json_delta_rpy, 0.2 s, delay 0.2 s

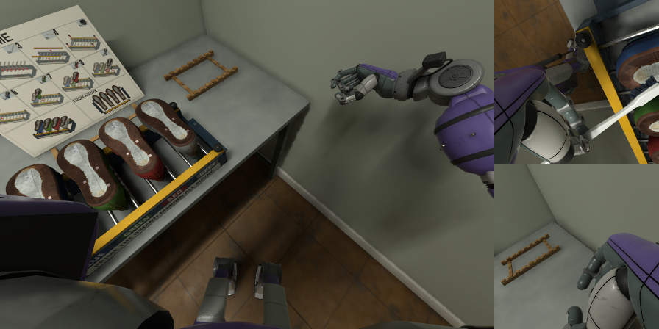R 544 -182 193, -13 81 -57, 99 12 -5, 13, tips 17 27 107, 17 67 108, 6 44 74, -10 40 66. L 92 385 228, 75 -60 -27, 47 22 85, 0, tips 16 -38 124, 23 -53 125, 4 -52 125, -12 -52 121. Base. Head 6 63. Camera 132 6 535, 45 5 -89, 10 -100 0

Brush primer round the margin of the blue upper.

{"left": {"position": {"x": 25.2, "y": 32.9, "z": -3.1}}}
